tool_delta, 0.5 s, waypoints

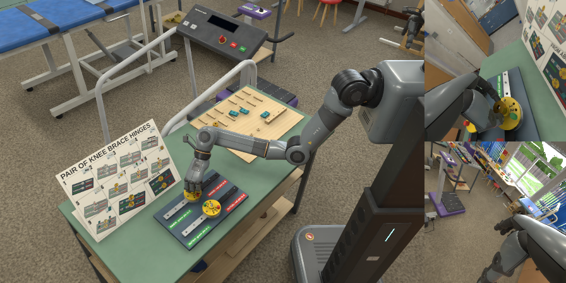R 821 667 1304, 1 100 -1, 34 0 94, 96, tips 17 -13 122, 29 106 123, 6 107 125, -18 107 121. L -72 1054 823, 0 100 -1, 37 0 93, 11, tips 16 -26 123, 25 -64 125, 6 -43 72, -13 -41 64. Base. Camera 1142, 0 70 72, 100 0 0

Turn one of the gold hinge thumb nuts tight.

R499499500500500500500 L504499502500501633489t503482495i498517493m500500495r500500495 B500500500
